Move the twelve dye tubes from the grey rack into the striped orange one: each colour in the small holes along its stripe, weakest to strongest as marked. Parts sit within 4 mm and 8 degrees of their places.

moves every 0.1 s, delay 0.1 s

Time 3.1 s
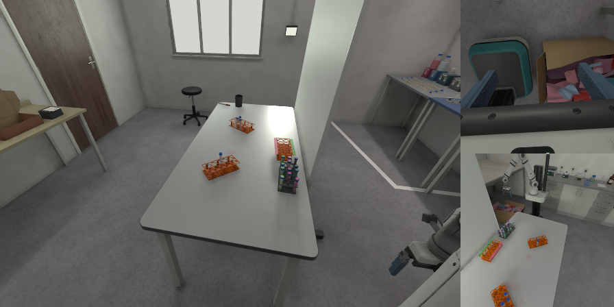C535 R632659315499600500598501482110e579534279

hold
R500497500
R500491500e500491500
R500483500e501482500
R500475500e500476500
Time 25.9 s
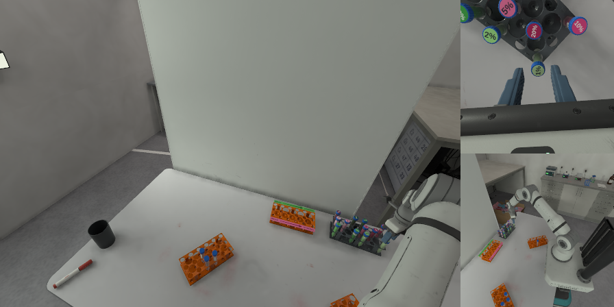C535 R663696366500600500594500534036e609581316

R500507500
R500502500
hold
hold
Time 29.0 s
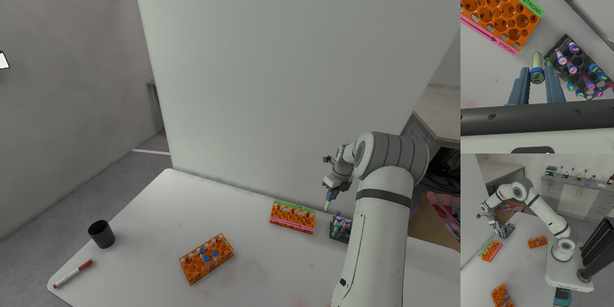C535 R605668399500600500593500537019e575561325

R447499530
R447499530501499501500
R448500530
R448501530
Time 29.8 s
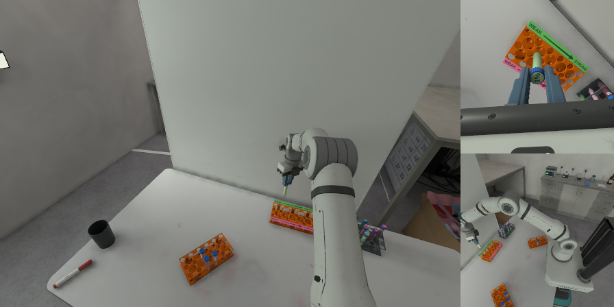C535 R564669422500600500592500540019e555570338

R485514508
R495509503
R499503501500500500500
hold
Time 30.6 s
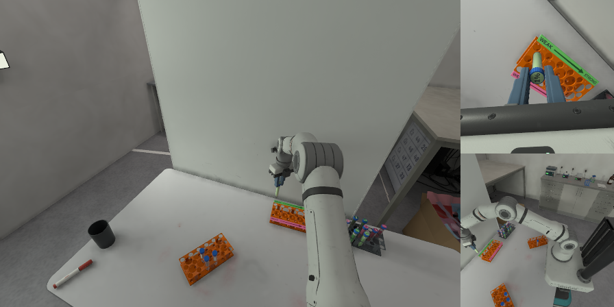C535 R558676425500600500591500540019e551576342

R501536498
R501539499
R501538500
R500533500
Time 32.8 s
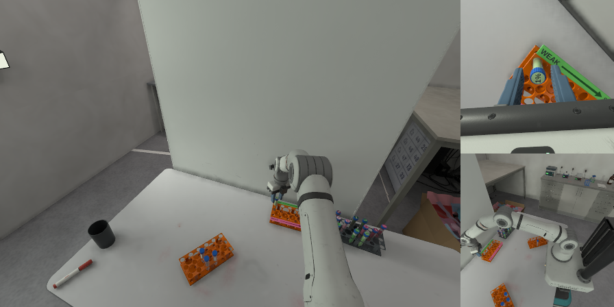C535 R559700425500600500591500540036e552590348

R501484499
R505471496
R513464492
R527466484500501500500
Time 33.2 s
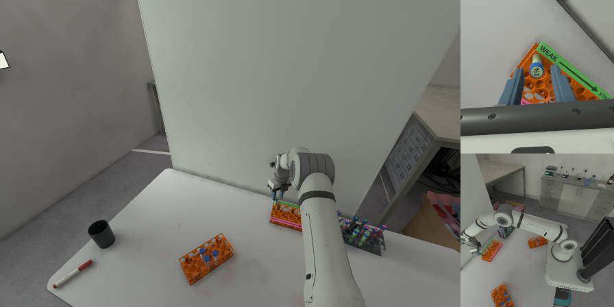C535 R559695424500600500591500540036e552585346

R539477477
R547488473500501500500
R549496472500501500500
R549499471
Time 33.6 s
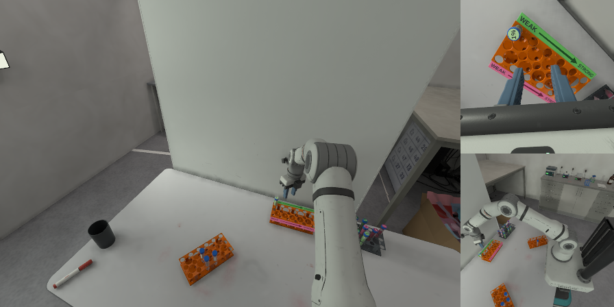C535 R573684416500600500592500539036e559574340

R549500471
R549500471500501499500
R549500472
R549500472499501500500
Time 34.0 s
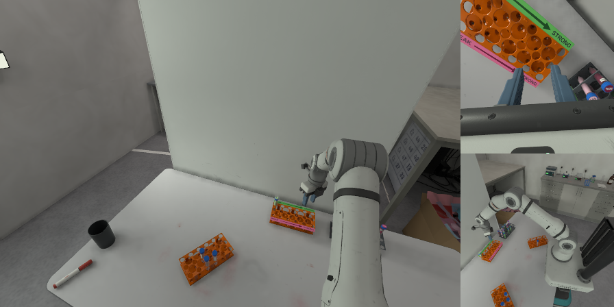C535 R593684405500600501592500538036e570570334

R549499472499501500500
R549500471
R549500471500501499500
R549500471500502500500
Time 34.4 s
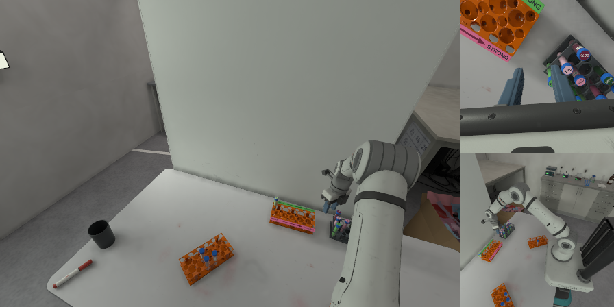C535 R613684394500600500593500537036e580568329

R549500471
R549501471
R547505473500501499500
R541510476
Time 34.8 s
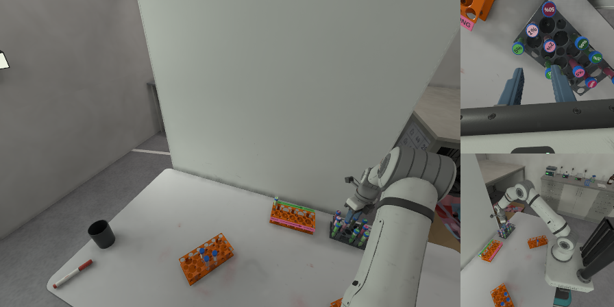C535 R632685382499600500593501536036e591568322

R532514482
R519515489
R508514495
R502507499
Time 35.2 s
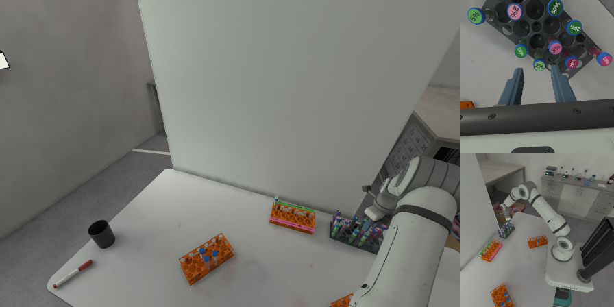C535 R646690375500600500594500535036e599573320

R500502500500501500500
hold
hold
R500506500
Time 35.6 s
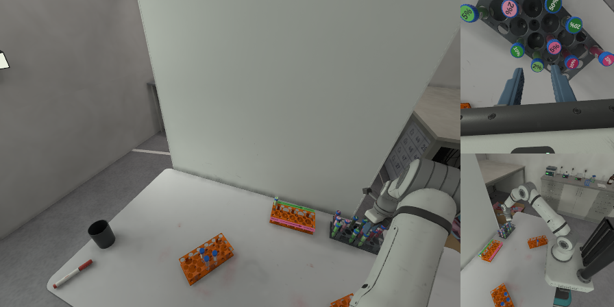C535 R646691374500600500594500534036e600574320

R500512499
R500517499
R501516500
R500514500
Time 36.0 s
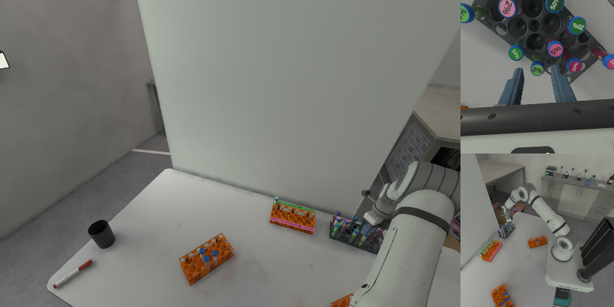C535 R646696374500600500594500534036e600576321

R500510500
R500505500
hold
hold
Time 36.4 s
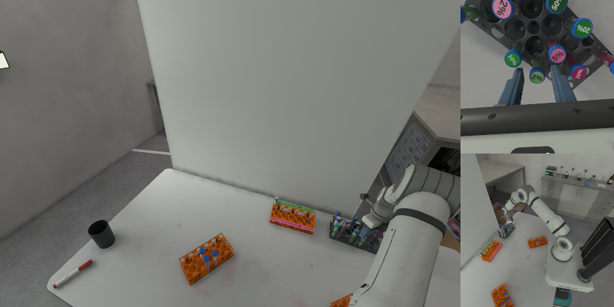C535 R646700374500600500594500534036e601579322

R499500499500500500479
hold
R500500500
hold
hold
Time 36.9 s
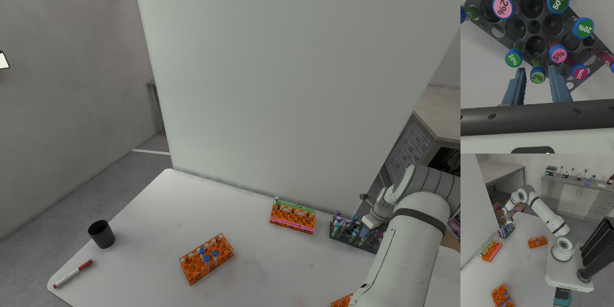C535 R646700374500600500594500534026e601579322

hold
R500499500
R500493500500500500495
R500485500
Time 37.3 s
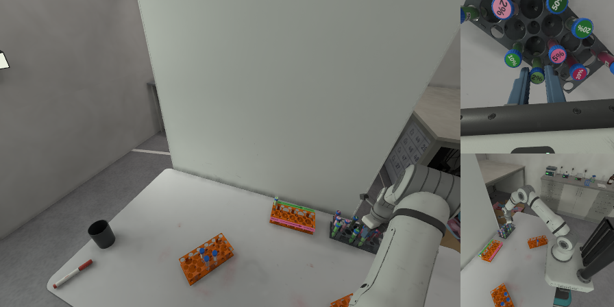C535 R646700374500600500594500534019e601579322

R500472500
R500461500
R498450501
R494446503
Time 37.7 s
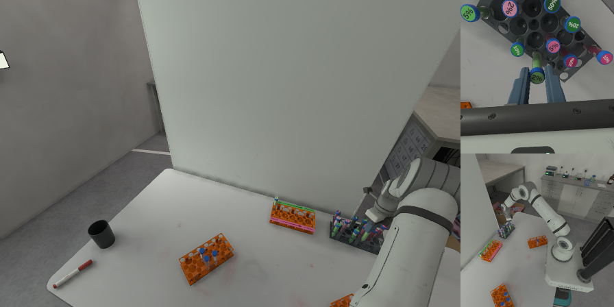C535 R646688374500600501594500534019e599573319

R482450511500499500500
R468461519
R457476526499499500500
R452488529
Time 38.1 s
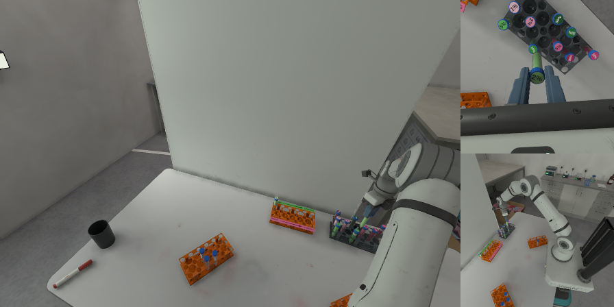C535 R637670379500600500594500535019e592562316

R450496531500498500500
R449499531
R449500531
R449500530500499501500
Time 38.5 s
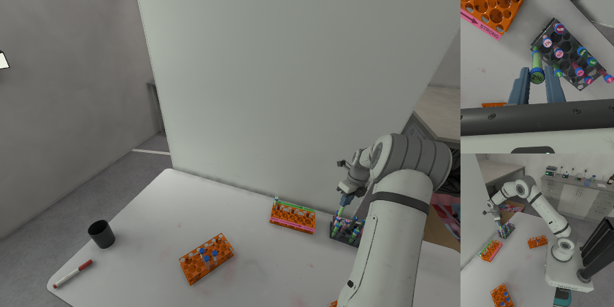C535 R617668392501600500593499536019e581560322

R449500530
R449500530500498501500
R449500531
R449500531501499500500
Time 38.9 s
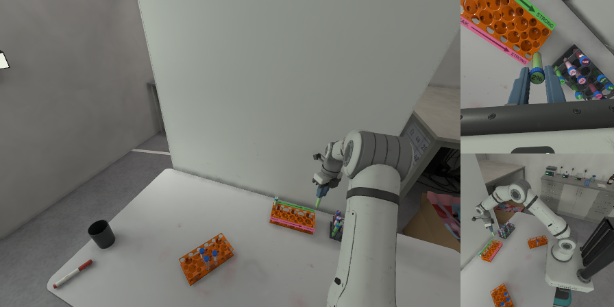C535 R597668404500600499592500538019e571562328

R449501531501499500500
R450502530
R455506527500499501500
R461511523500499501500
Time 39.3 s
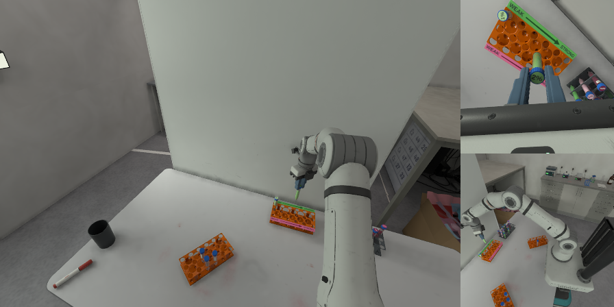C535 R577668416500600500592500539019e561566335

R474514515500499500500
R486514508
R496510502
hold
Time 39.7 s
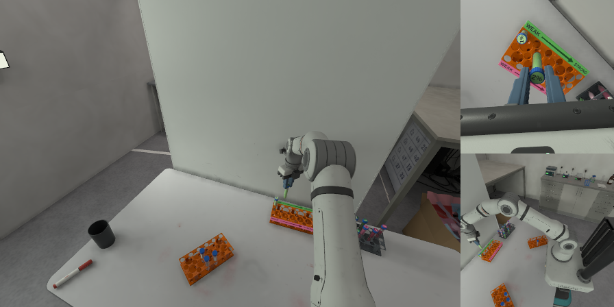C535 R568674421500600499591500540019e555573340

R500500500
hold
hold
R500508499
R500517499
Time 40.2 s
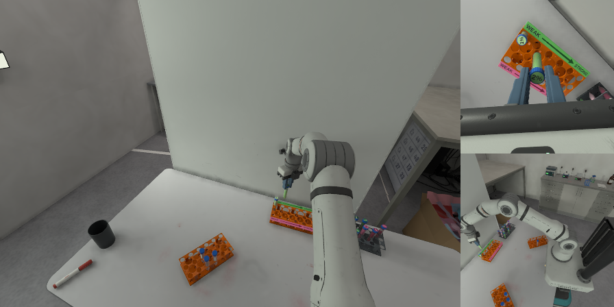C535 R567674422500600500591500540019e555573340

R500528499
R500534500
R499537500
R499535500
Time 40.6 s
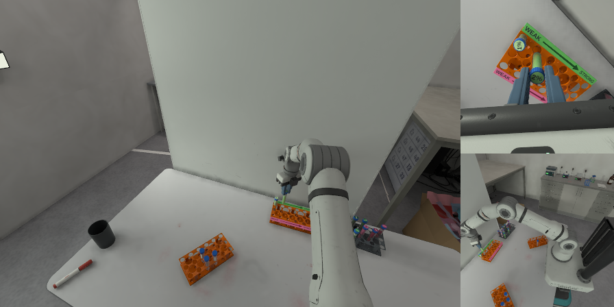C535 R567686421500600499591500540019e556578343

R500530500
R500525499
R500517500
R500512500
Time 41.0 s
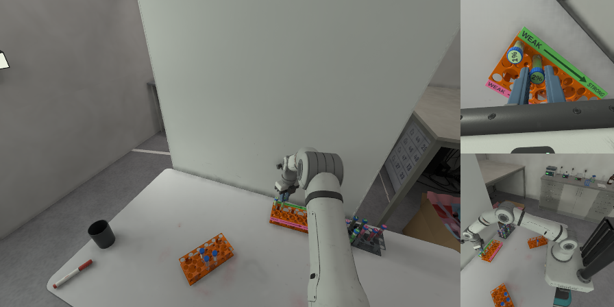C535 R567698421500600500591500540019e556585346

R500505500
hold
hold
hold
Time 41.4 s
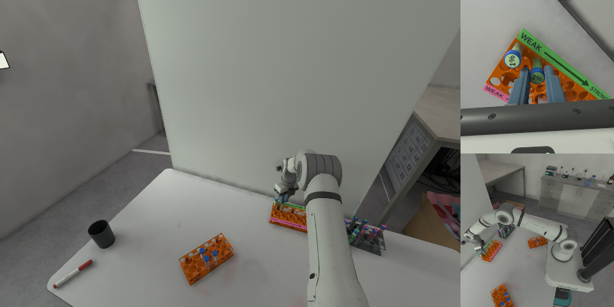C535 R567700421500600500591500540019e556587347

hold
R500500500500500500517
hold
hold
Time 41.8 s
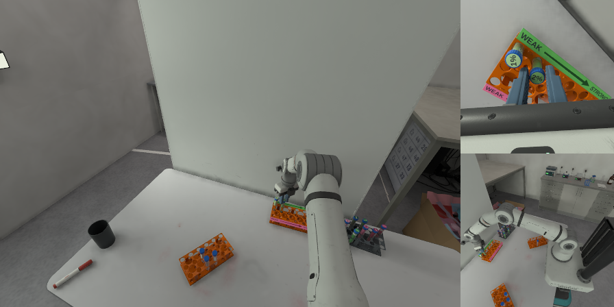C535 R567700421500600500591500540026e556587347

hold
R500498500
R500493500
R501486499
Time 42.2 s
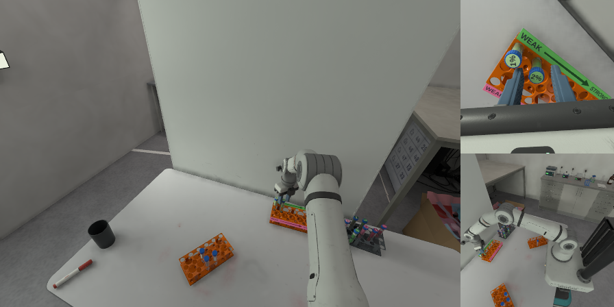C535 R567700421500600500591500540036e556587347

R504474497
R509466494
R522468486
R534476477500501500500
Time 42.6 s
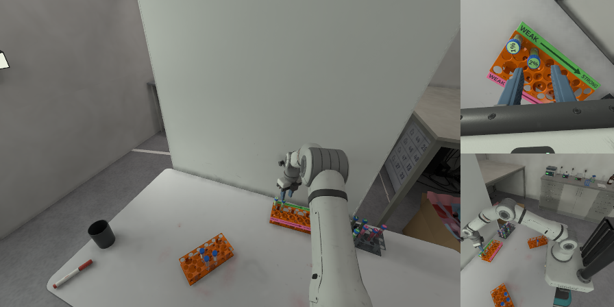C535 R570689420500600500591500541036e557581344

R543487471500502500500
R545494470500502500500
R546499470500502500500
R546499470500502500500
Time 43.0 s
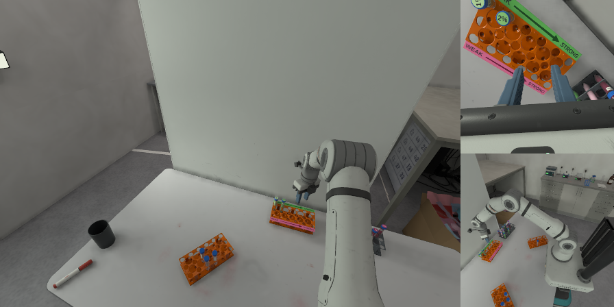C535 R586685409500600500592500539036e565572337

R546500469499502500500
R545500470499502500500
R546501470500502500500
R545503470500502500500
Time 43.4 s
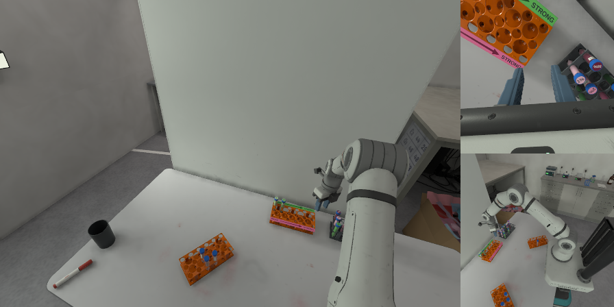C535 R605685397500600500593500536036e575568331

R539508473500502499500
R531513479
R520516487
R511514493500501500500
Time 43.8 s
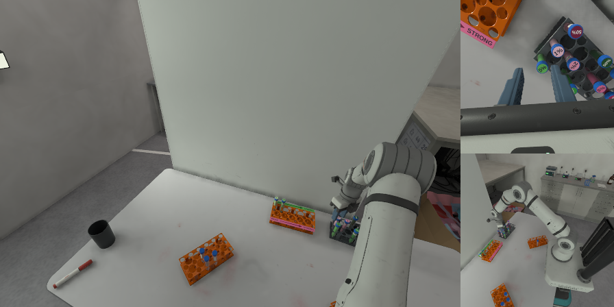C535 R619688387500600500594500534036e584568327

R503509498
hold
hold
hold
R500505499
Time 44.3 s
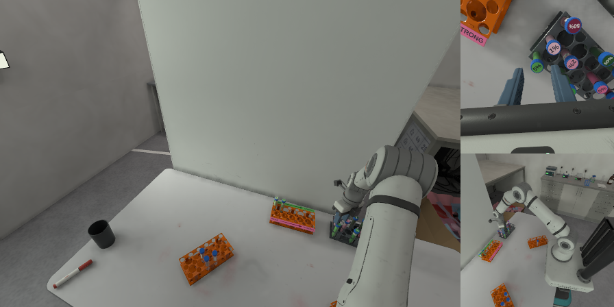C535 R621692386500600500594500533036e586570327

R500512498
R500517498
R500518499
R500514500
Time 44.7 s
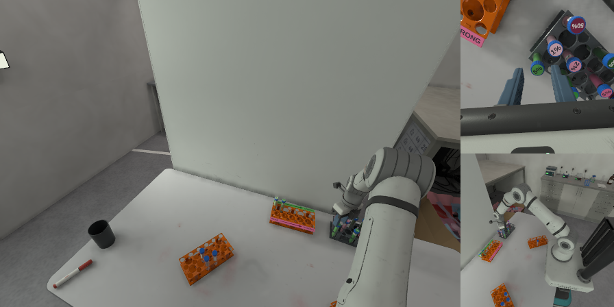C535 R621696386500600500594500533036e587572328

R500510500
R500505500
hold
hold
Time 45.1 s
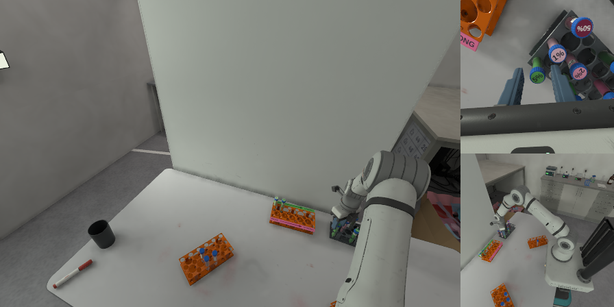C535 R621700386500600500594500533036e588575329

hold
R500499500500500500479
hold
hold
R500500500
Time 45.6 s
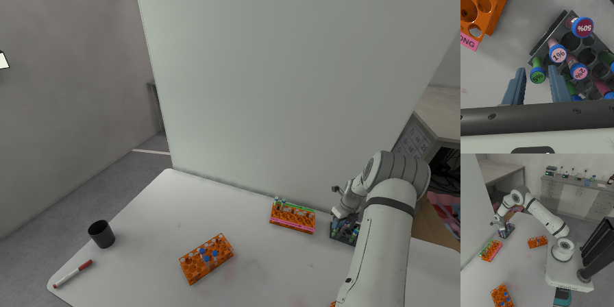C535 R621700386500600500594500533026e588575329

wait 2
R500499500500500500495
R500494500
R500486500
R500473500
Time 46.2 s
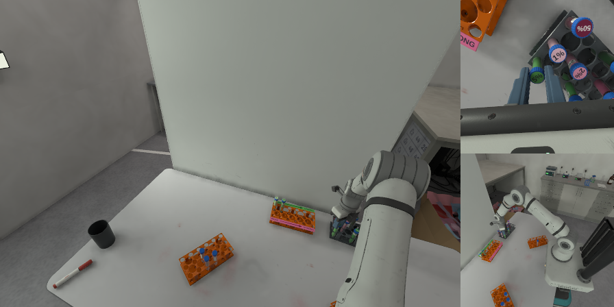C535 R621699386500600500594500533019e587575329

R500461500
R498450501
R494446503
R483451512499499500500
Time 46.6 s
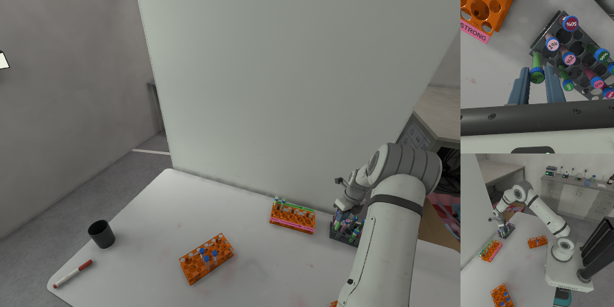C535 R621685386500600501594500533019e585566325

R471461521499498500500
R460476529499498500500
R455488533500498500500
R453496534500497501500
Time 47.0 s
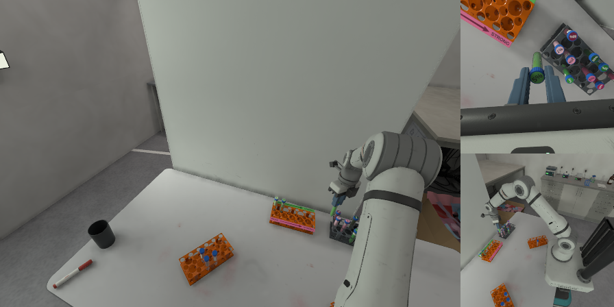C535 R611669393500600500594500535019e577559324

R453499535500497501500
R453501535500497500500
R453502535501498500500
R457506531501498500500
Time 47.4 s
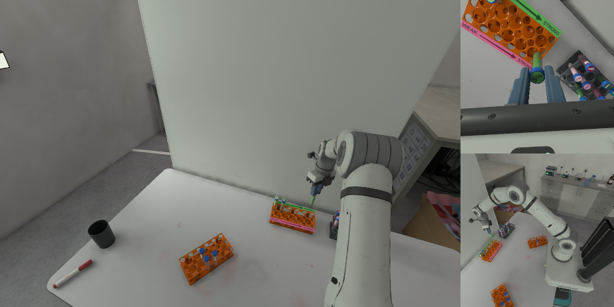C535 R592668407500600499592500538019e567563331

R464510526501498501500
R476514517
R487515509500499500500
R495509503
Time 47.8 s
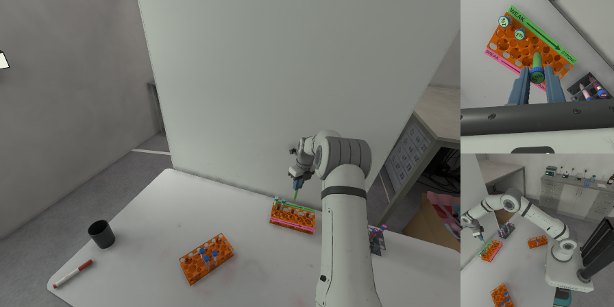C535 R577672417500600500591500541019e560570337

hold
hold
hold
R501500500
R500505500
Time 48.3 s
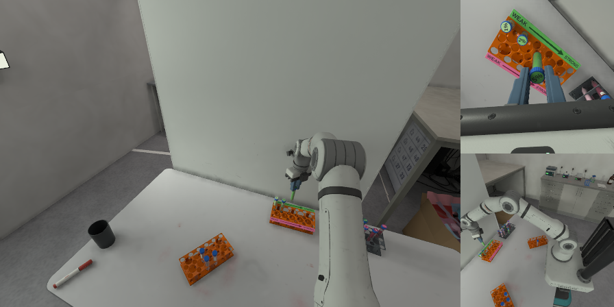C535 R576674418500600500591500541019e560572338

R500512500
R500522499
R500531500
R500537499
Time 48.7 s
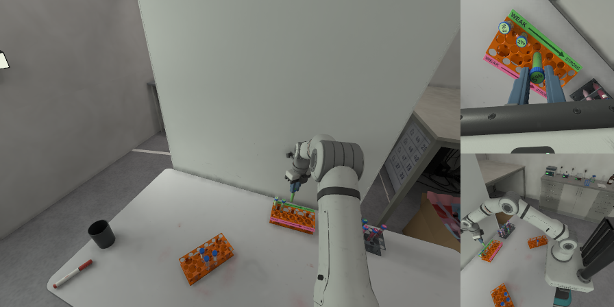C535 R576679418500600500591500541019e560574340

R500537500
R500534499
R500528500
R500521500
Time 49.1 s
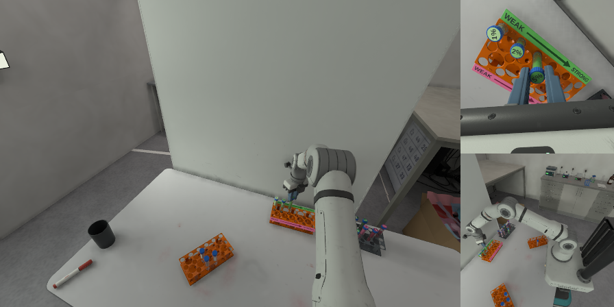C535 R576693418500600499591500541019e561582344

R500515500
R500509499
hold
hold
